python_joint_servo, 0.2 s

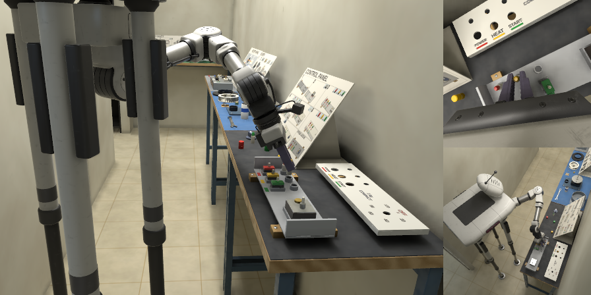R joints 20 105 98 131 113 65 -77, 291 -468 67, 6 -49 -87, -99 -12 0, 13. Torso joints 606. Base. Camera -611 -528 405, 91 25 -32, 27 -96 3
arm.servo_j([0.343, 1.838, 1.708, 2.291, 1.976, 1.130, -1.337])
arm.gripper.move(0.013)
torso.move(0.606)
base.move(0.000, 0.000, 0.000)

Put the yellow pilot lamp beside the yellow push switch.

arm.servo_j([0.339, 1.829, 1.715, 2.295, 1.994, 1.124, -1.344])
arm.gripper.move(0.000)
